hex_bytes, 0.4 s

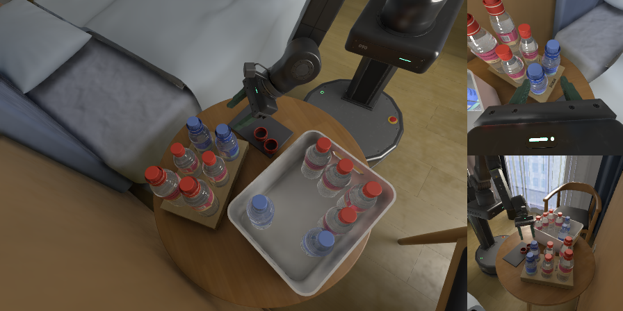R -66 560 378, -74 66 -12, -23 -8 97, 63. Camera 1450, -11 90 41, 99 12 0

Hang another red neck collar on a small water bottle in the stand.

7BF88A7AD95D62651D6E8
